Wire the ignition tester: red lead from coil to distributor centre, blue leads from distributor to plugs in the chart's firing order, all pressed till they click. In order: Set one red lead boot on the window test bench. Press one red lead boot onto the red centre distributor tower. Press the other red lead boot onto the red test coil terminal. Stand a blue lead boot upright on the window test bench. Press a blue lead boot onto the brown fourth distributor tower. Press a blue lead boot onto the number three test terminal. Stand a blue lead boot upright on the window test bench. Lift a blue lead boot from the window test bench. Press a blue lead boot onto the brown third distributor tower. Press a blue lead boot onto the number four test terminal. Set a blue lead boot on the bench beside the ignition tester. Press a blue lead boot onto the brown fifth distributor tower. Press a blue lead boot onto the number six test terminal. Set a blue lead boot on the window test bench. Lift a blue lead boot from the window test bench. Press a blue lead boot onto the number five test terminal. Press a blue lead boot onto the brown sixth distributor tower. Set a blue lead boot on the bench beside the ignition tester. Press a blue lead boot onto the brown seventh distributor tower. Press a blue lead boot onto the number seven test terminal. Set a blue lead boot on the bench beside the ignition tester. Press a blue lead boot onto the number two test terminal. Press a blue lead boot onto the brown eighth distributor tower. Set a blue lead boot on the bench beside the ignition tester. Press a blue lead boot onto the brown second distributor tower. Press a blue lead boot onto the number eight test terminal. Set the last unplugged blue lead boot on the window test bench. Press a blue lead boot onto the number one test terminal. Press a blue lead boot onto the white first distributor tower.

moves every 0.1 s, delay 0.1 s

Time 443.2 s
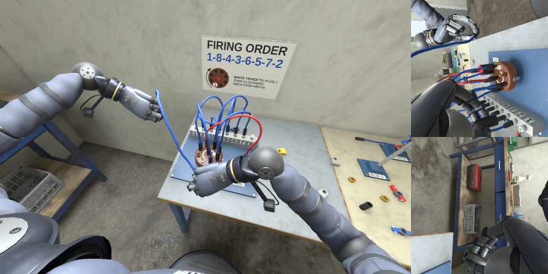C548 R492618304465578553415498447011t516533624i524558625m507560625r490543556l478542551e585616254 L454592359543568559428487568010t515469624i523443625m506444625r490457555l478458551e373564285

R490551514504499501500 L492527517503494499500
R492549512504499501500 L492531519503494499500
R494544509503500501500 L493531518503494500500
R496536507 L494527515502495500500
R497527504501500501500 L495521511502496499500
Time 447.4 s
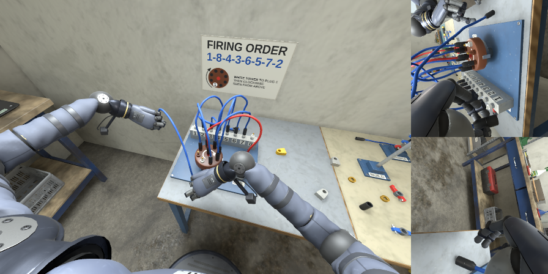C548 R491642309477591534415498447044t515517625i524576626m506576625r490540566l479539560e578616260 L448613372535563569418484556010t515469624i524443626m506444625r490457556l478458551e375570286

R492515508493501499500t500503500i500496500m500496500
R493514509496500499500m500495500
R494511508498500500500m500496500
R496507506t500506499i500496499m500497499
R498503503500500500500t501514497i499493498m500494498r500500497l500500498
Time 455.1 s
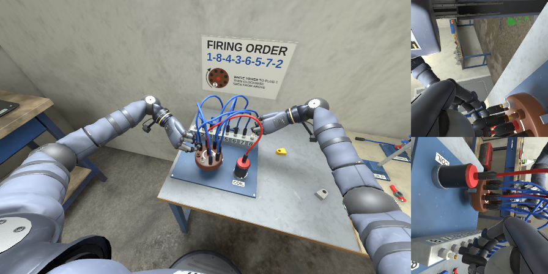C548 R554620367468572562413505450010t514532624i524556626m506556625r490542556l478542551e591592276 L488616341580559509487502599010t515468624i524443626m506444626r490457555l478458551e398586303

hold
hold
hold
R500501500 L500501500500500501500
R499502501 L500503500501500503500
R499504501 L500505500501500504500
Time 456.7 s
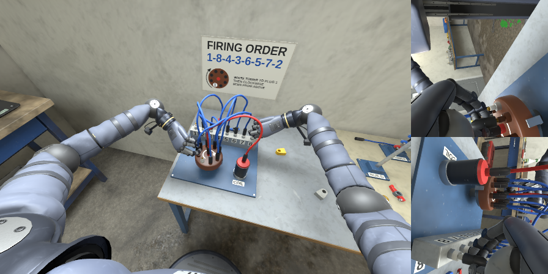C548 R553626369468570564413506450010t513531624i524556625m506556625r490542556l478542551e589594277 L488621341576564512486498599009t512468624i524444625m506444625r490457555l478458551e399587304

hold
L501505501t507482495m499510495
L501502501
L501497501
L501493501
L501491501
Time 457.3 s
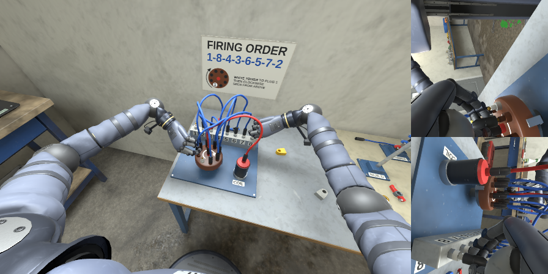C548 R553626369468570563413506450010t513531624i524556625m506556625r490542556l478542551e589594276 L489620341576565511486499599009t515469624i524443626m506444625r490457555l478458551e399586304

L500491501e499493503
Lt501482494i498510496m500509496
hold
hold
hold
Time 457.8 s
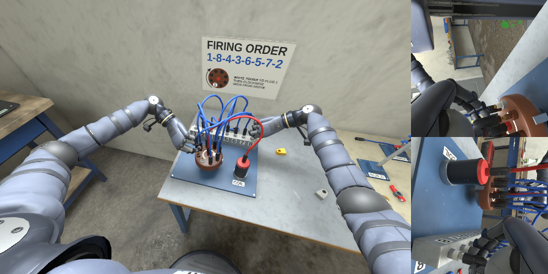C548 R553626369468570563413505450010t513531624i524556625m506556625r490542556l478542551e589594276 L488618341576565511486499599009t514468624i525443626m507444626r490457555l478458551e398584305

L500501500500500501500
L500502501501500503500
L500503501501501504500
L500503501501501505500
L499505501501500504500
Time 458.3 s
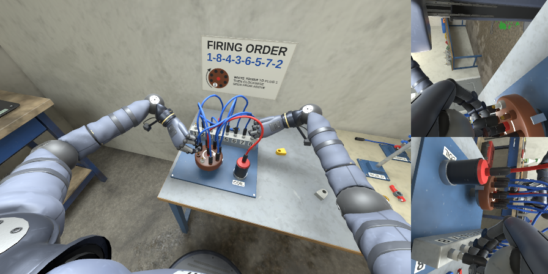C548 R553626369468570563413505450010t513531624i524556625m506556625r490542556l478542551e589594276 L488619341573568511487497599009t514468624i525444626m507444626r490457555l478458551e399584306

L499507501500500503500
L500509501
L500510501500500501500
L500509500
L500510500
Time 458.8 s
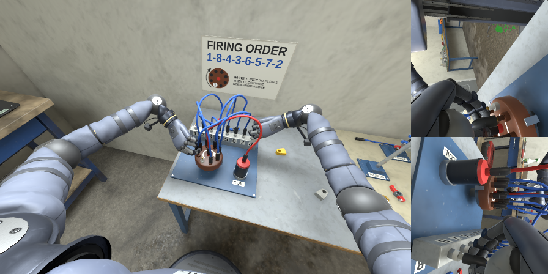C548 R553626369468570563413506450010t513531624i524556625m506556625r490542556l478542551e589594276 L488621342570570512487496599009t512469624i524444625m507444626r490457555l478458551e399584306

Lt505481494
hold
hold
L501506501t507481494
L501503501
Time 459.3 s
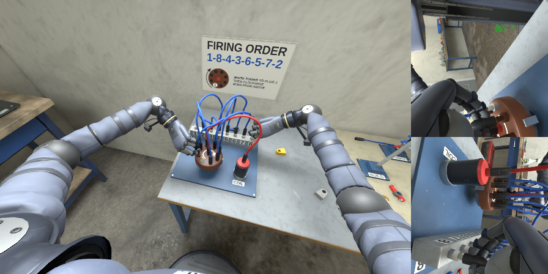C548 R553626369468570564413506450010t513531624i524556625m506556625r490542556l478542551e589594277 L488621342570570513487495599009t512469624i524444625m507444625r490457555l478458551e399584306

L501498501
L500494501
L500492501
L501492500t503481495i497510497
L501495500
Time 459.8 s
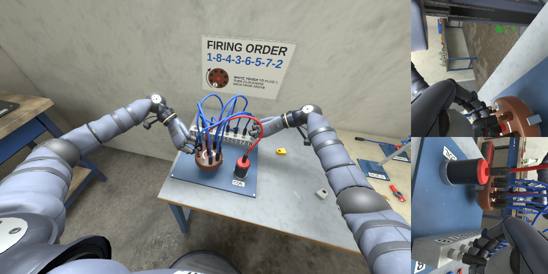C548 R553626369468570563413506450010t513531624i524556625m506556625r490542556l478542551e589594276 L488618341570570512487496599009t514468624i525443626m507444626r490457555l478458551e399583306

hold
hold
Lt502481494i498512496m499511495
hold
L501501501
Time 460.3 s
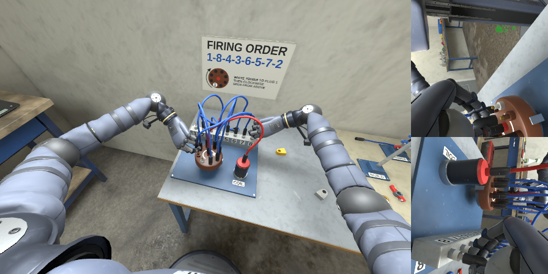C548 R553626369468570563413505450010t513531624i524556625m506556625r490542556l478542551e589594276 L488618341570570512487496599009t514468625i525443626m507444626r490457555l478458551e399583306

L502501501
L503502500499500500500
L503504500
L503506500499500500500
L502507500499500500500
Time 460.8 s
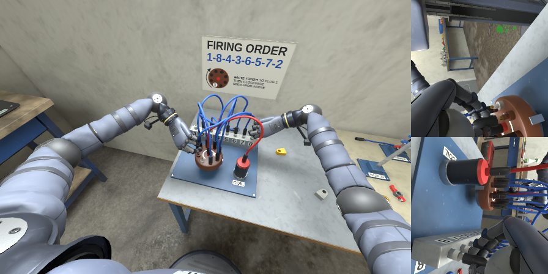C548 R553626369468570563413505450010t513531624i524556625m506556625r490542556l478542551e589594276 L489619341570570512487497599009t514468625i525444626m507444626r490457555l478458551e400584306

L501508500
L500509500
L500508501
L500506501
hold
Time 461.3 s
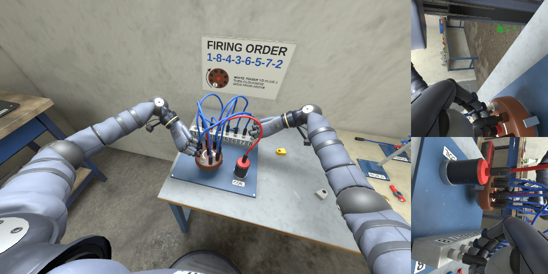C548 R553626369468570563413506450010t513531624i524556625m506556625r490542556l478542551e589594276 L489623341570570511487497599009t514468625i525443626m507444626r490457555l478458551e401586306

L500503501
hold
hold
R500505502499499500500 L500504502
R501508503t505529489i497486495m500488494l500500501 L501507503499500501500t504470488i496517493m498516492r500500501l500500501
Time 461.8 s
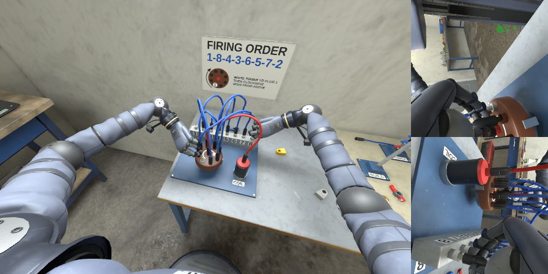C548 R553626369468571563414505450010t513531624i524556625m506556625r490542556l478542551e589594277 L490623341570570511487497599009t514468625i525443626m507444626r490457555l478458551e401586306

R501512505498500501500t507540480i495480491m499482490 L501512505498500501500t507459479i494523489m498522487
R502516506496501501500t507541479m499481490r500501500 L502515506497500502500t507458478
R504520507496501501500t508542479l501500500 L503518507497499503500i493523489m500522487r500499500l501500500e508502505
R504523509496500501500l501500499 L504522509497500503500
R504522510t511541479m500480489 L503522510
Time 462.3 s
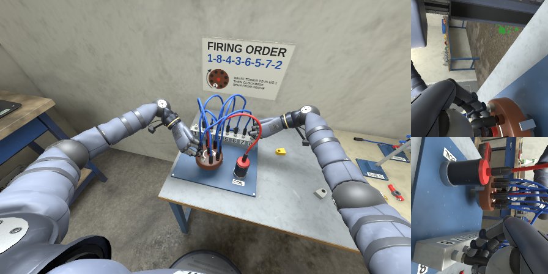C547 R554628372465571561414501449006t508533624i528551624m504557625r490543556l478542552e587592283 L490625344569572509487501599007t510466624i525444626m506444626r490457556l478458551e405586311

L503521510
R502518508499501498500 L502518508500499501500
R501512505501501498500 L501515505502499501500
R500509503502500498500 L500511503502500500500
R499506501502500498500 L500509501502500500500
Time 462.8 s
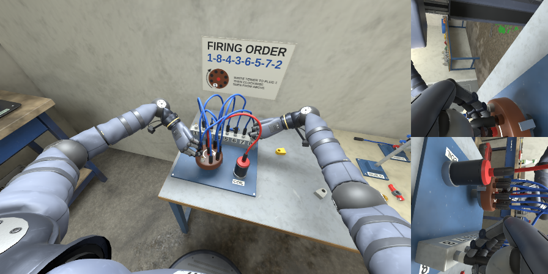C548 R554629370466571562414503449006t509533624i528551624m507557625r490543556l478542551e588594279 L490625343570571510487499599007t510466624i525445626m506443626r490457556l478458551e402586308

R499505501t511542479m498479489 L500509502
L500509502501500501500
hold
hold
hold
hold
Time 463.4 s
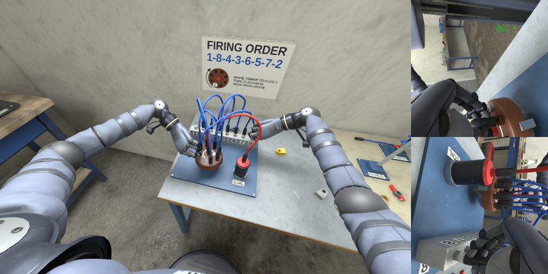C548 R553629369467570563414505450006t509533624i528550624m506557625r490543556l478542551e588595277 L489625342570570511487497599007t510466624i526445626m506444626r490457556l478458551e401586307

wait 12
Lt510459479i493523489m498524486r500500499
L500508502t509464483i494519491m498520488r500501500
L500507502t507481493i497507496m499507494r500500503l500501501
L501505502500500500500t506500499i500493499m500494498r500503506l500501504
L501502502t505507501i501488500m500490499r500502505l501502507
L501500501499500500500t506508501i500489500m501490500r500501503
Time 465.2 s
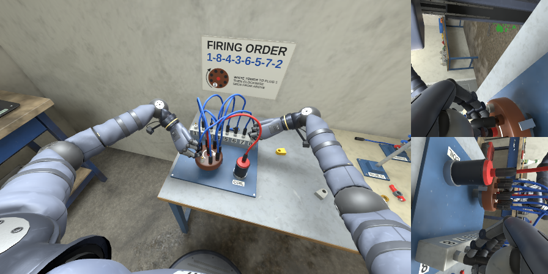C548 R553628369467570563414505450005t509533624i528550624m506557625r490543556l478542551e588595277 L489625342571570512486497599011t511468623i524441625m506440625r490459560l478459554e401586306

L500497500t505507501m500493501r500500502l500501504
L500494502499500499500t502502500i499499500m500498500r500500502
L500494503499500499500t499500500r500500502
L500496502498500499500t499499500i500501500m500501500r500500502
L500498502t499499500r500500502l501500501
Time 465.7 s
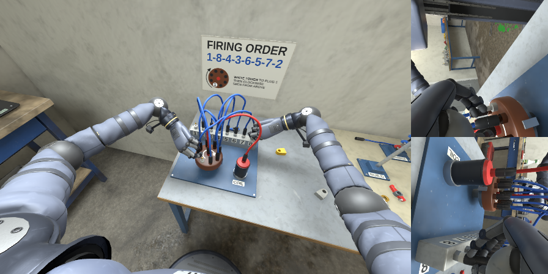C548 R553628369467570563414505450005t509533624i528550624m506557625r490543556l478542551e588595276 L489622342571569511486499599026t516474624i523433626m506432625r490459564l478461559e401585306

hold
hold
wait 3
L500502502
hold
hold
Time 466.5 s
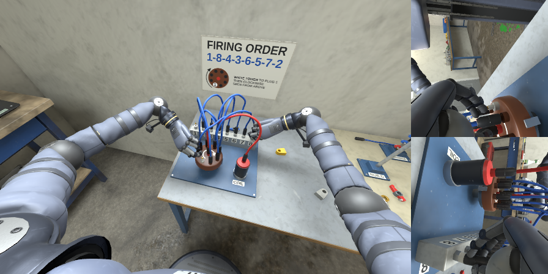C548 R553628369467570563414505450005t509533624i528550624m506557625r490543556l478542551e588595276 L489622342571569510486500599025t515473624i524433625m506433625r490459566l479461560e401585307

hold
Lt500495500i500505500m500505500
hold
Lt500495500i500505500m500505500
Lt500496500i500505500m500505500
Lt500496500i500505500m500505500
Lt500501500i500506500m500505500
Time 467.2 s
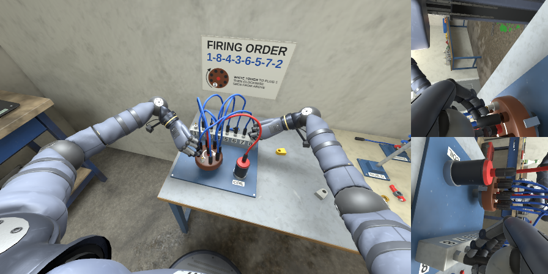C548 R553628369467570563414505450005t509533624i528550624m506557625r490543556l478542551e588595276 L489622342571569510486500599013t515468625i524439626m506440625r490459566l479461560e401585307

Lt500496499i499503499m500502499
Lt501485495i498507497m500506497r500500498l500500498
Lt502475491i497511495m499510495r500500497
Lt503473489i498513495m499511494l501500497
Li498514494m499512494r500500497
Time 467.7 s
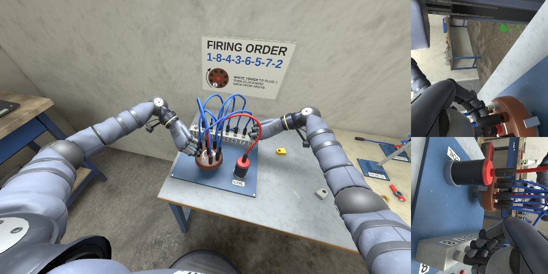C548 R553628369467570563414505450005t509533624i528550624m506557625r490543556l478542551e588595276 L489622342571569510486500599009t515466624i523441625m506442625r490459563l479461558e401585307

Lt503474489i498514495r500500497l501500497
hold
Lt503474489r500500497l500500498
Ll500500498
hold
Lt503473489r500499498l500499498
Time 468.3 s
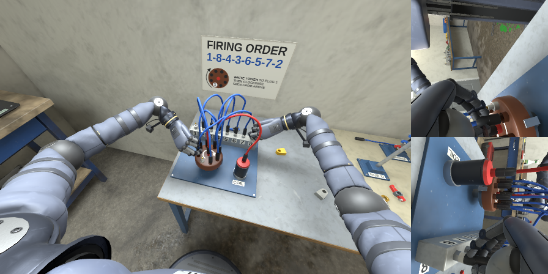C548 R553628369467570563414505450005t509533624i528550624m506557625r490543556l478542551e588595276 L489622342571569510486500599008t515466624i524441626m506442625r491459558l479460553e401585307

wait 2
L500503503498500501500t505462481i496520491m499518491r499499499l500499499
L501505504495500501500t506457475i495523489m499521488
L502511506495500501500t506457475i494524489r499499499l500499499
L502517507496500502500t506457475m499521488r500499499l500499499
L502522508497500503500
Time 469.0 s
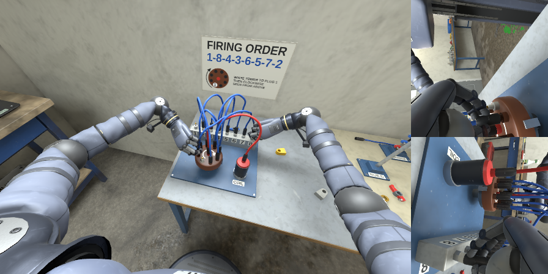C548 R553629369467570563414505450006t509533624i528550624m506557625r490543556l478542551e588595277 L490623343571570506487505599007t514464624i523441626m505443625r490458557l478459552e404586309

L504524508497500503500
L504523508i496527488
hold
Rt512544478i492485493m498479489 L503518504501499501500
L502513500503499500500
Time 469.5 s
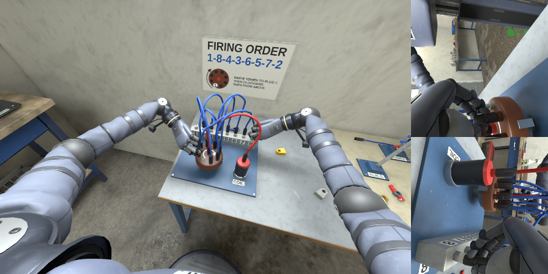C548 R553629370467570563414505450006t509532624i527550624m506556625r490543556l478542551e588595278 L490625345570571503487508599006t513460622i526438627m504441626r490458556l478458551e406587310

L501509498504500500500e493499496
Ri494481491m498478488 L500505497503500500500m501524486
L501505498
hold
hold
